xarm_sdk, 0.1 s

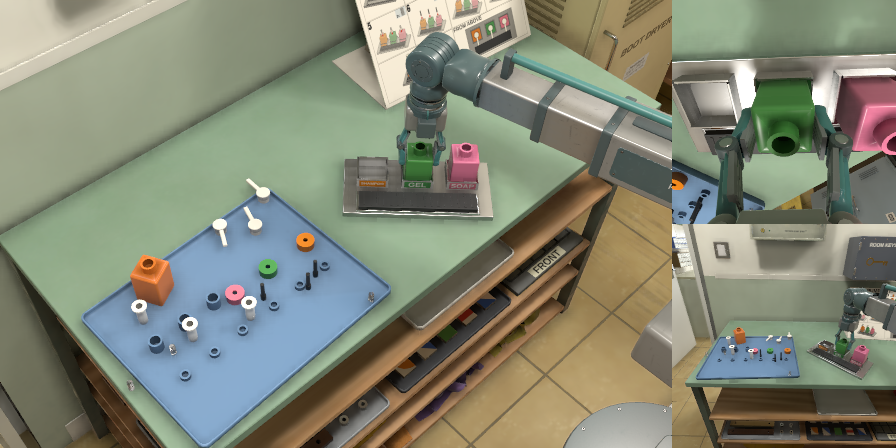R 665 133 71, 1 1 -100, -70 -71 -1, 49. Base. Camera -8 992 1184, 46 -44 -77, -68 -73 1
arm.set_servo_cartesian([664.6, 133.4, 70.7, -179.3, 0.2, -44.8])
arm.set_gripper_position(435)
base.move(0.0, 0.0, 0.0)

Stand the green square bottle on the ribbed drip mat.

arm.set_servo_cartesian([664.6, 133.4, 72.7, -179.8, 0.2, -44.8])
arm.set_gripper_position(541)
